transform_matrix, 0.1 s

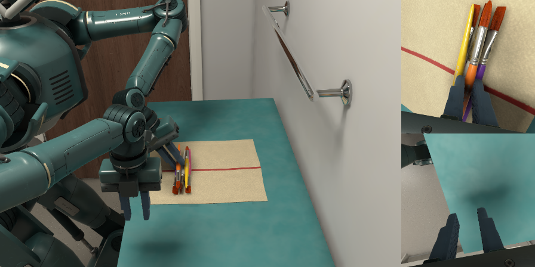R 306 -276 93, 1 1 -100, 100 0 1, 26. L 370 -10 30, 51 0 -86, -86 -1 -51, 11. Base. Camera 451 -951 679, -2 86 -51, 100 0 -3
right matrix: -0.003 1.000 0.007 0.306 1.000 0.003 0.013 -0.276 0.013 0.007 -1.000 0.093; gripper: 0.026
left matrix: 0.007 -0.860 0.510 0.370 -1.000 -0.010 -0.003 -0.010 0.008 -0.510 -0.860 0.030; gripper: 0.011
base: 0.000 0.000 0.000

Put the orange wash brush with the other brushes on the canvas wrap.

right gripper: 0.030
left gripper: 0.030
